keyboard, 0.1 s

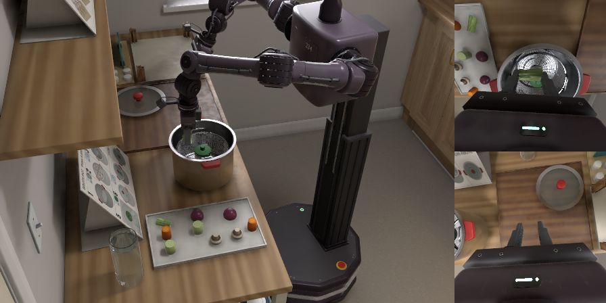R -144 1019 1717, -52 84 -11, -21 0 98, 31. L -130 1066 1344, -6 100 0, -12 0 99, 47. Base. Camera 1263, 0 64 77, 100 -1 0

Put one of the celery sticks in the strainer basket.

L> f17 w7 l1 x10
